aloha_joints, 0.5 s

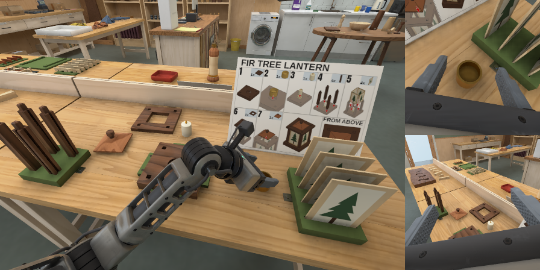R joints 71 41 -15 139 -105 76 25, 354 -80 454, 63 77 -11, 77 -61 19, 110. L joints 27 3 -43 109 -149 69 -7, 437 -115 75, 40 -71 -57, -87 -49 0, 74. Torso joints 405. Base. Camera 125 9 439, 77 8 -64, 10 -100 0
[0.463, 0.060, -0.744, 1.895, -2.599, 1.213, -0.117, 0.67, 1.231, 0.709, -0.255, 2.428, -1.835, 1.319, 0.431, 1.00, 0.405, 0.000, 0.000, 0.000]

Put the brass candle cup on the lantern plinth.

[0.432, 0.047, -0.779, 1.778, -2.619, 1.088, -0.164, 0.67, 1.230, 0.709, -0.255, 2.428, -1.835, 1.319, 0.431, 1.00, 0.405, 0.000, 0.000, 0.000]
